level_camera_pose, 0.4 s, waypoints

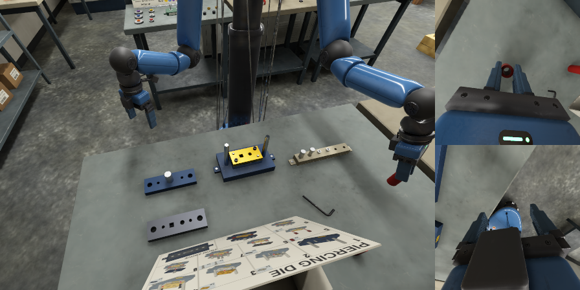R -294 528 565, -4 100 -6, -86 0 51, 94. L 533 534 322, 24 93 -28, -76 0 -65, 27. Base. Camera 645, -2 77 64, 100 3 0
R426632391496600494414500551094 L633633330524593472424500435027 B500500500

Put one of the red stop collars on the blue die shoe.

L597623333516594468411500455000
